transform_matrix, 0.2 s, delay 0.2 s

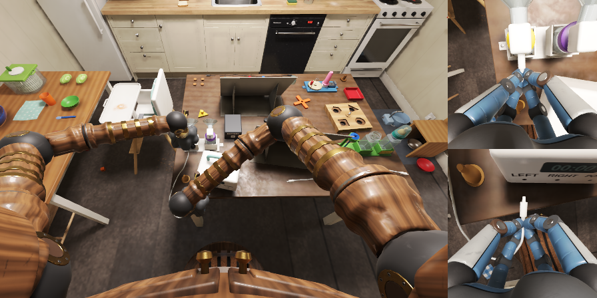R 392 119 46, 35 -7 -94, -79 -57 -25, 0, tips 0 -8 180, 13 2 177, 2 11 180, -10 2 181. L 657 179 120, 30 0 -96, 64 -74 20, 0, tips 0 10 181, 8 0 183, -1 -9 184, -9 1 183. Base. Head 0 57. Camera 106 3 939, 54 0 -84, 0 -100 0
right matrix: 0.511 -0.786 0.346 0.392 -0.821 -0.566 -0.074 0.119 0.254 -0.247 -0.935 0.046; gripper: 0.000; thumb: 0.000 -0.008 0.180; index: 0.013 0.002 0.177; middle: 0.002 0.011 0.180; ring: -0.010 0.002 0.181
left matrix: 0.708 0.641 0.296 0.657 0.671 -0.742 0.004 0.179 0.223 0.196 -0.955 0.120; gripper: 0.000; thumb: 0.000 0.010 0.181; index: 0.008 0.000 0.183; middle: -0.001 -0.009 0.184; ring: -0.009 0.001 0.183
base: 0.000 0.000 0.000
head: 0.001 0.999

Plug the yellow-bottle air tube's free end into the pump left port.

right matrix: 0.512 -0.786 0.346 0.392 -0.821 -0.566 -0.074 0.119 0.254 -0.246 -0.935 0.046; thumb: 0.000 0.005 0.172; index: 0.001 0.000 0.170; middle: 0.000 -0.010 0.168; ring: 0.012 0.000 0.167
left matrix: 0.706 0.643 0.298 0.650 0.672 -0.741 0.006 0.181 0.225 0.197 -0.954 0.120; thumb: 0.000 -0.021 0.160; index: -0.037 0.000 0.151; middle: 0.000 0.037 0.152; ring: 0.037 0.000 0.151
head: -0.002 0.999
